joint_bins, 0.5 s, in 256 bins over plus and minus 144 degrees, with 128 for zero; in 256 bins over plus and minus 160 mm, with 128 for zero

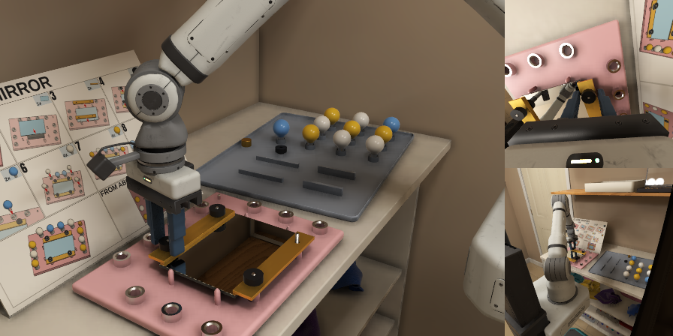R joints -38 46 88 0 46 -43, 540 372 59, 0 0 -100, 99 -15 0, 34. Torso joints 510. Base. Camera 59 841 475, 52 -74 -41, -82 -58 0

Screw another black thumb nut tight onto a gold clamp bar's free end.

128 128 128 128 128 78 78 128 128 128 128
